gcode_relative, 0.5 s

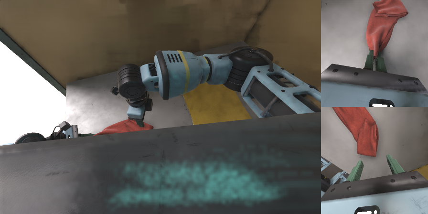R 357 38 919, -1 -4 -100, 97 -26 -1, 68. L 321 274 817, 22 -67 -71, -96 -29 -2, 8. Base. Camera 129 -8 1382, 49 -5 -87, -11 -99 0

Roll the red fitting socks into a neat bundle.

T1 G91 G1 X-6.0 Y-39.6 Z13.6 A4.4 B-2.0 C17.5 S75.3
T2 G91 G1 X0.0 Y0.0 Z0.0 A0.0 B0.0 C0.0 S6.6
